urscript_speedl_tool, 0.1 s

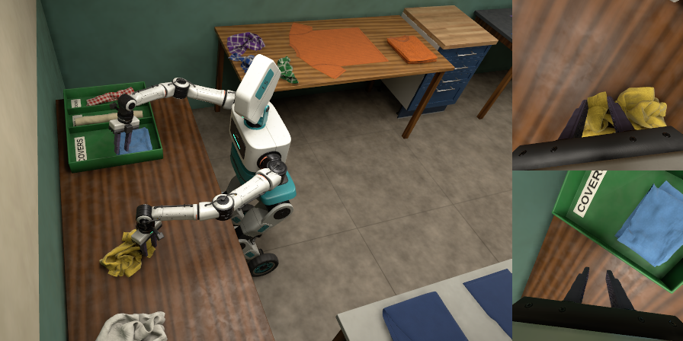R -465 1446 1348, -16 97 -20, 71 26 66, 40. L -265 1573 898, 0 100 0, -53 0 -85, 46. Base. Camera 1606, 9 74 66, 99 -12 0

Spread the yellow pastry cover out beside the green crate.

speedl(in_tool([0.000, 0.000, 0.000, 0.00, 0.00, 0.00]), a=5) # right
rq_move(174) # right
speedl(in_tool([0.003, -0.005, -0.005, 0.00, 0.00, 0.33]), a=5) # left
rq_move(163) # left
set_base([0.000, 0.000, 0.00])
